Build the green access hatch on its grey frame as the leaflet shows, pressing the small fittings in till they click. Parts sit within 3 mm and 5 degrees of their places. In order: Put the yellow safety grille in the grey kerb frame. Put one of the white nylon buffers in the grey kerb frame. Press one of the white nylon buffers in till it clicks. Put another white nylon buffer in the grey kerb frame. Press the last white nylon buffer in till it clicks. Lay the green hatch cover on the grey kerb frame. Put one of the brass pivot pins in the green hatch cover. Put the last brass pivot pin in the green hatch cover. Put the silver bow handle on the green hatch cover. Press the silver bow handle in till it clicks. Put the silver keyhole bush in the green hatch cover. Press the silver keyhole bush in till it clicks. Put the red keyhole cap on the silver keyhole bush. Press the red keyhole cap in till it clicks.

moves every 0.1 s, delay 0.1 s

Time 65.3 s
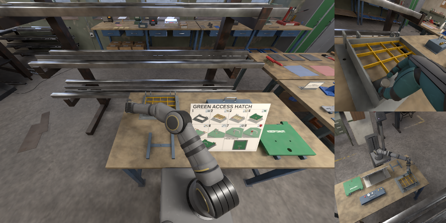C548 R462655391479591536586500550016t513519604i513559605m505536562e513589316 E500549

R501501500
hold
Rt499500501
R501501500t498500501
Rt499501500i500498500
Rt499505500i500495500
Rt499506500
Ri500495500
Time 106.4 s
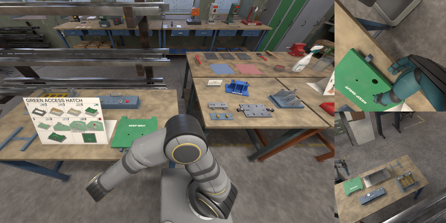C548 R453640304500525597500597475059t513504605i518576605m504576605e511556281 E500549

R501517512501500500500t500499500
R501527521502500500500
R500534529503500500500
R500534536503500500500
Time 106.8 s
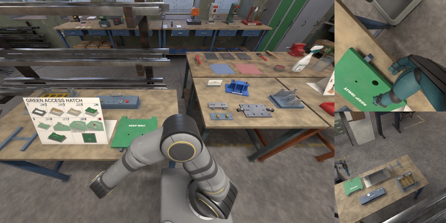C548 R453645307501524597500597476062t513502605i517577605m504576605e508558283 E500549

R501530540503499500500
R501520536503499501500
R501510528503499501500
R501502521506500501500
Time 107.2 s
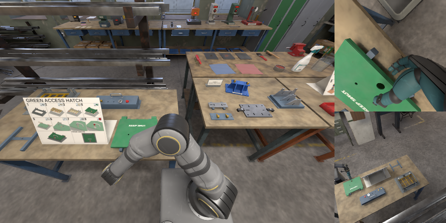C548 R453655319501521598500598479062t513502605i517577605m504576605e504564289 E500549

R501498518510500500500
R501497514515500500500
R501497511519500500500
R501497507522500500500
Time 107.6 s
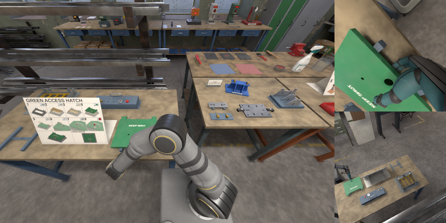C548 R453655325501511599500599489062t513502605i517577605m504576605e502566289 E500549

R501498504523500500500
R501498503524500500500m499502500
R501498503523499500500
R501499508518499500500
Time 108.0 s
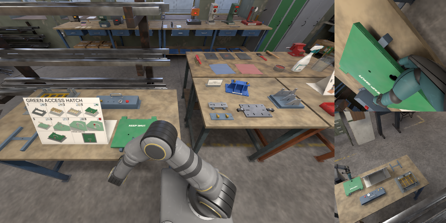C548 R453653327501487599500599513061t513502605i517577605m504575605e495571287 E500549

R501499512513500500500m500503500
R501500514508500500500
R501500513506500500500
Ri500499501m500503499
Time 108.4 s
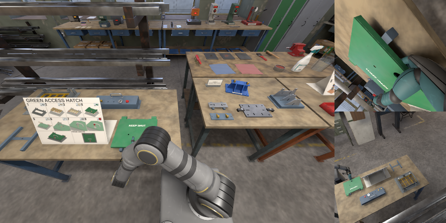C548 R453652330500470595500595530062t513502605i517577605m503576606e491575286 E500549

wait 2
R501500502m501503499
Ri501499500
hold
R501500502499500500500t500504500i500502500m500496500
R501499501497500500500m500495500
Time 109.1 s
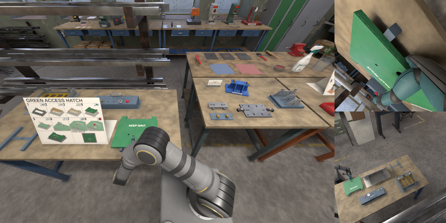C548 R453652332500467594500594533061t513502605i518576606m504576605e491576287 E500549

R501498501495500500500t500504500m499500500
R501496501493500500500t500504500i500502500m500501500
R501495501492500500500t500504500
R501495501492500500500t500504500i500501500
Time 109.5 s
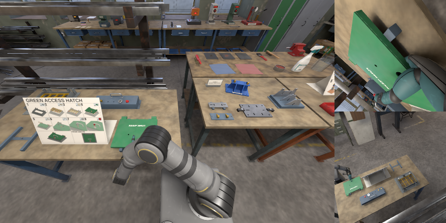C548 R453653332500472596500596528058t513506605i518579606m503574605e492575287 E500549

R501496500493500500500t500504500i500501500
Rt500504500
Rt500504500
hold
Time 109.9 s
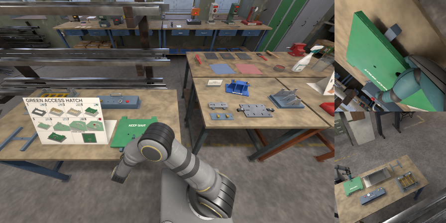C548 R453652332500478598500598522055t513511605i518582605m503574605e495572287 E500549

Rt500503500
hold
Rt499503500
hold
Rt500503500
hold
Rt500503500
hold
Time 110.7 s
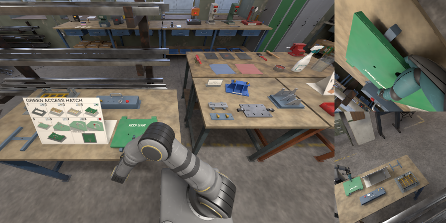C548 R453652332500479598500598521048t513518605i518583605m503574605e495572287 E500549

Rt500503500
Rt500503500
hold
Rt500503500
Rt500503500
hold
Rt500503500
Rt500503500
hold
Rt500502500
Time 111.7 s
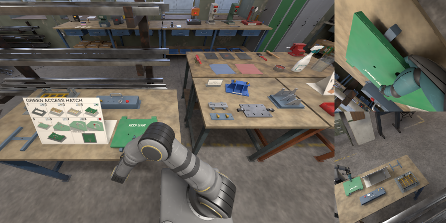C548 R453652332500479598500598521041t513525605i518583605m503574605e495572287 E500549

Rt500502500
hold
Rt499503500
Rt499503500
Rt500503500
Rt500504500
Rt500504500
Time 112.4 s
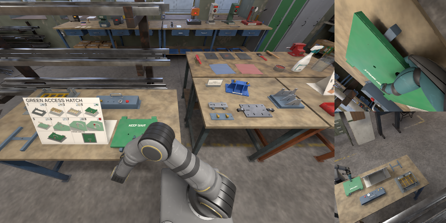C548 R453652332500479598500598521037t513529605i518583605m503574605e495572287 E500549

hold
Rt500504500
Rt500504500
Rt500504500
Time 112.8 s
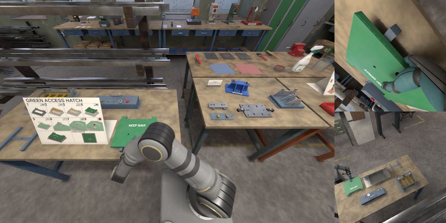C548 R453652332500479598500598521033t513533605i518583605m503574605e495572287 E500549

Rt501508496i500493501m500496500
Rt503521488i499482501m500491499
Rt505532478i499471500m500486498
Rt505528479i499472498m500487497
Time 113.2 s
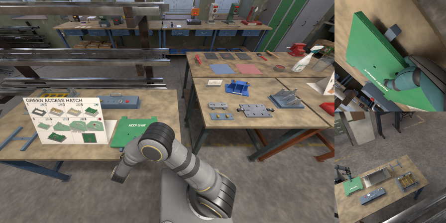C548 R453652332500479598500598521019t514542602i518577606m504571605e495572287 E500549

Rt503517488i500479496m500488497
Ri500480496m500488497
Rt502520489i500477494m500485497
Rt502520488
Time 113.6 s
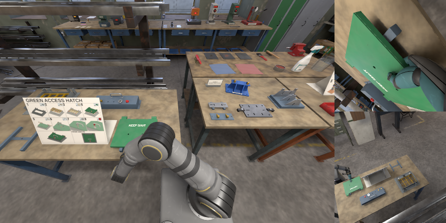C548 R453652332500479598500598521000t515554596i517567606m503567604e495572287 E500549

R501497500t503521486
Rt504522482m501485496
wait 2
R501496500502500500500
R501494501504500500500
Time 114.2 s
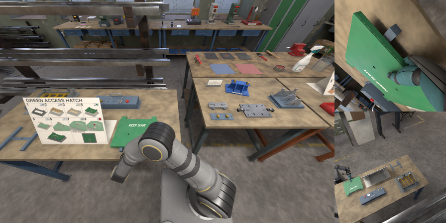C548 R453652332500479598500598521000t515555598i518567606m504567605e495572287 E500549

R501491501507500500500
R502488501509500500500
R502486502511500500500
R502485502511500501500
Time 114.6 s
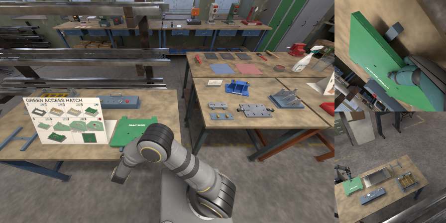C548 R453650332500473596500596527000t515556598i518569606m504569605e494572287 E500549

R501480502510500501500
R501477502509501501500t504523481m500482496
R501475502509501501500
R502471502509501501500i499472494m500479495
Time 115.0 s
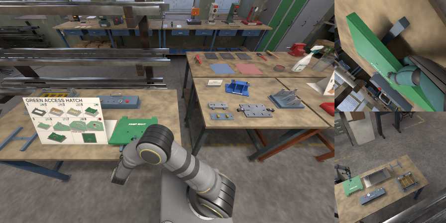C548 R453645332500465594500594535004t515556598i518572606m504572605e494572285 E500549

R504461505508500500500
R507450510
R513441520
R518438529
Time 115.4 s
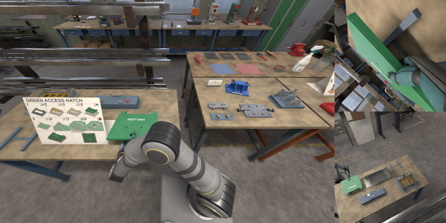C548 R454633334500462592501592538004t515556598i517572606m504573604e499566283 E500549

R523440538504501501500
R526444543503501501500
R528449547503500501500
R529453549503500501500
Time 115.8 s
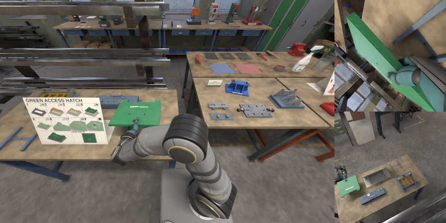C548 R461615346500463593501593537004t515556598i517572606m504572604e512555280 E500549

R530456551503500501500t503520483i500473495m500480496
R532458552
R533459553503500500500
R533461553503500500500
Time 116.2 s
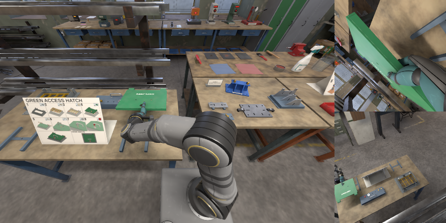C549 R471602363500464593500593536004t515556598i518572606m504573604e523550277 E500549

R533462554502500500500
R533464555
R534465556502500501500
R533466554
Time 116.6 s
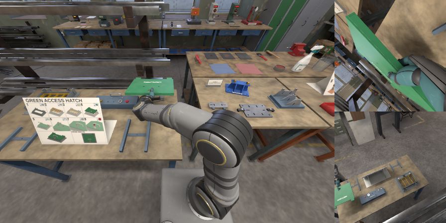C549 R481591381500466594501594534004t515556597i518572606m504573604e528548277 E500549

R529471547
R523476538503499500500
R515483524
hold
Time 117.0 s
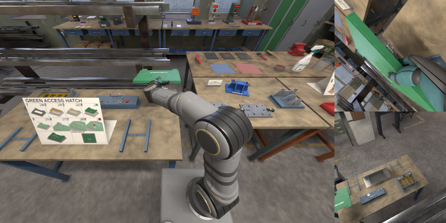C549 R490584396500468595501595532004t515556597i518572606m504573604e529549281 E500549

hold
hold
R501493500505500501500
R501493500506500501500
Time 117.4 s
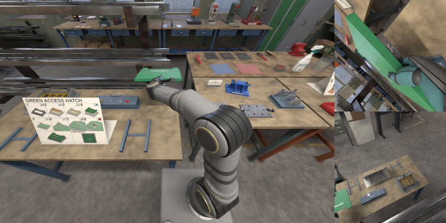C549 R491583398499468595501595532004t515556597i518572606m504573604e530549282 E500549

hold
hold
hold
R502494500505501501500
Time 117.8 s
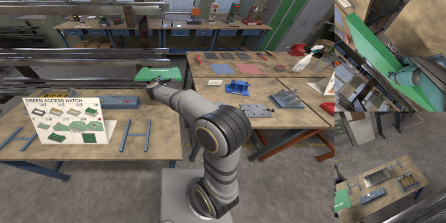C549 R491583398499467594500594533004t515556597i518572606m504573604e530550282 E500549

hold
hold
hold
B500502500
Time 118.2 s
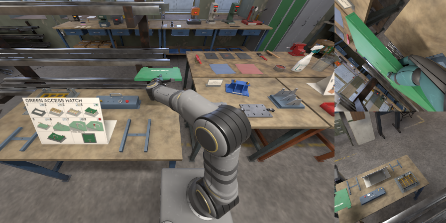C549 R491583398500466594500594534004t515556597i518572606m504573604e529550282 E500549

R501494499505500501500 B500508500
B500517500
B500527500
B500536500
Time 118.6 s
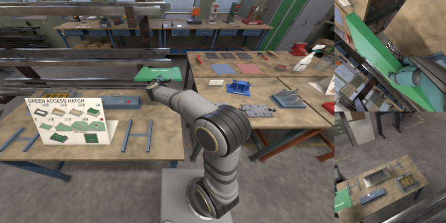C549 R491583398500465594500594535004t515556597i518572606m504573604e530550282 E500549

B500544500
B499550500
B499556500
B500562499
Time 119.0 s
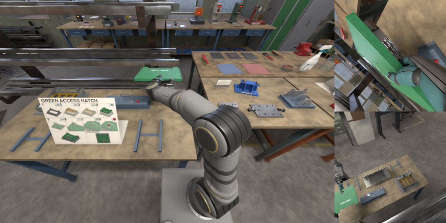C549 R491583398500465594500594535004t515556597i518572606m504573604e532550282 E500549

B500566499
B500568500
R501494500 B500570500
B499570500
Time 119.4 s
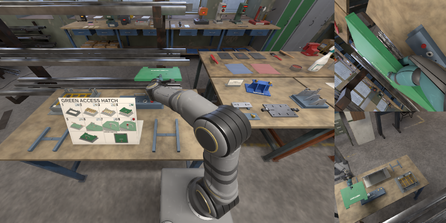C549 R491583398500465594500594535004t515556597i518572605m504573604e533550282 E500549

B499568500
B500565499
B500562499
B500557500
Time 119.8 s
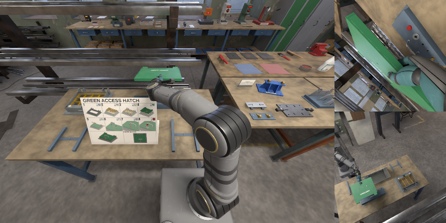C549 R491583398500465594500594535004t515556597i518572605m504573604e533550282 E500549

B500551500
B499544500
B499536500
B500527500
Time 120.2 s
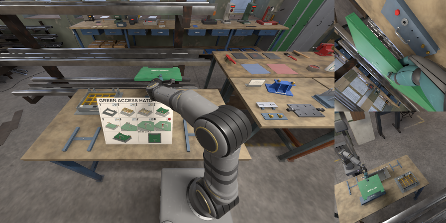C549 R492583398500465594500594535004t515556597i518573605m504573604e532549282 E500549

B500518500
B500509500
B500505500
B501508500
